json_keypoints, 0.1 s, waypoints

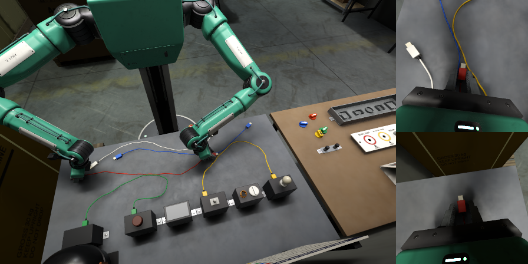R 466 -444 17, 2 -51 -86, -100 -4 0, 34. L 511 196 21, 0 50 -87, 100 1 1, 23. Base. Camera 921 24 831, -56 14 -82, 25 97 -1
{"right": {"points": [463.4, -382.7, 120.4, 492.9, -442.8, 17.3, 439.1, -444.9, 17.2]}, "left": {"points": [511.3, 136.7, 124.8, 532.9, 196.5, 20.8, 490.0, 196.1, 20.5]}, "base": [0.0, 0.0, 0.000]}

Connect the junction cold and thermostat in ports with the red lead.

{"right": {"points": [463.4, -382.6, 120.8, 476.0, -443.3, 17.6, 456.1, -444.1, 17.5]}, "left": {"points": [511.6, 135.7, 124.1, 521.6, 195.9, 20.2, 501.6, 195.7, 20.1]}, "base": [0.0, -0.2, 0.000]}
